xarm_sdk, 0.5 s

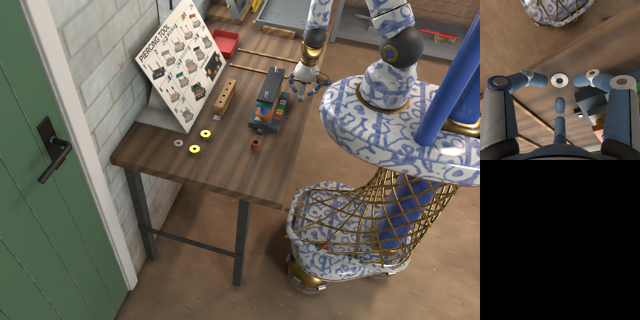R 306 -147 777, 1 0 -100, 86 51 1, 42, tips 0 -29 133, 26 15 133, -25 14 133. Base. Camera 231 1048 1745, 15 -64 -75, -96 -29 5
arm.set_servo_cartesian([306.0, -146.7, 777.2, 179.3, 0.2, 120.4])
arm.set_gripper_position(254)
arm.move_thumb(0.0, -29.1, 132.7)
arm.move_index(25.6, 14.7, 132.8)
arm.move_middle(-25.1, 14.4, 132.8)
base.move(0.0, 0.0, 0.0)

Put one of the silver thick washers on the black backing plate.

arm.set_servo_cartesian([305.4, -147.6, 764.7, 179.3, 0.2, 120.4])
arm.move_thumb(0.0, -30.0, 133.4)
arm.move_index(25.7, 15.3, 132.7)
arm.move_middle(-25.3, 14.4, 132.7)
base.move(0.1, 0.0, 0.0)
